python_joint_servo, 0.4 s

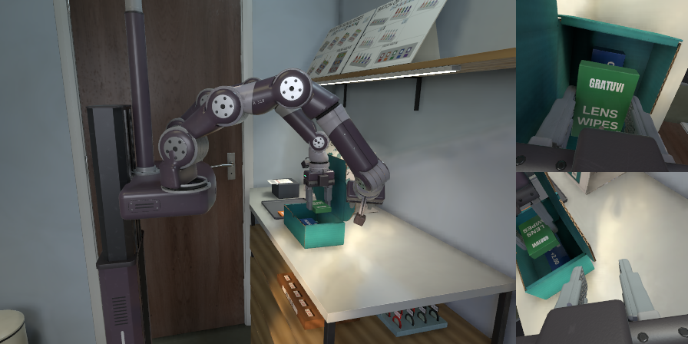R joints 24 50 14 80 -112 -62 43, 566 -216 1061, 34 75 -57, 91 -42 -1, 39. L joints -26 48 17 70 0 44 -64, 510 -36 1002, 2 -1 -100, -100 0 -2, 56. Torso joints 824. Base. Camera 62 -1061 1363, 22 95 -22, 98 -22 0
right.servo_j([0.421, 0.875, 0.236, 1.397, -1.956, -1.085, 0.747])
right.gripper.move(0.039)
left.servo_j([-0.462, 0.833, 0.293, 1.215, -0.001, 0.773, -1.112])
left.gripper.move(0.056)
torso.move(0.824)
base.move(0.000, 0.000, 0.000)

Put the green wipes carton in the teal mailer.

right.servo_j([0.420, 0.874, 0.236, 1.397, -1.957, -1.084, 0.746])
left.servo_j([-0.468, 0.840, 0.291, 1.207, 0.005, 0.773, -1.109])
left.gripper.move(0.052)
